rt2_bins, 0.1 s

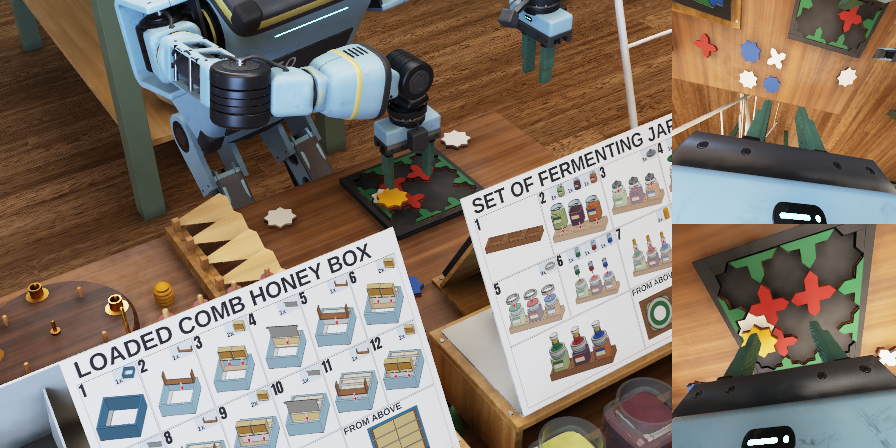R 447 -3 53, 0 0 -100, 16 99 0, 69. L 563 194 240, 0 1 -100, -99 13 0, 34. Base. Camera 1609 -983 1132, -65 45 -62, 61 79 -6

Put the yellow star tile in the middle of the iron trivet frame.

0 130 117 130 128 130 124 94 128 128 128 128 128 128 176 128 128 128
